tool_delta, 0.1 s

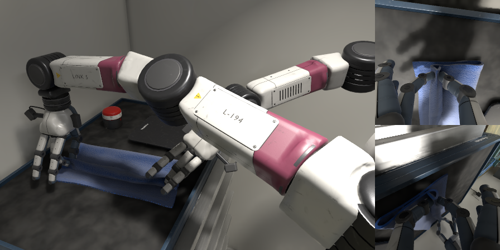R -39 427 517, -66 70 -26, -27 -55 -79, 3, tips 0 -16 146, 23 87 140, 0 5 148, -23 88 140. L -308 431 605, -1 100 -3, 32 3 95, 3, tips 0 10 145, 23 -88 140, 0 -12 147, -23 -88 140. Camera 1425, 0 48 88, 100 0 0

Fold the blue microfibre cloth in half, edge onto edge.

R500500500500500500497t500506497i500500500m500490496r500500500 L501501501500500500497t500494497i500500500m500508497r500500500
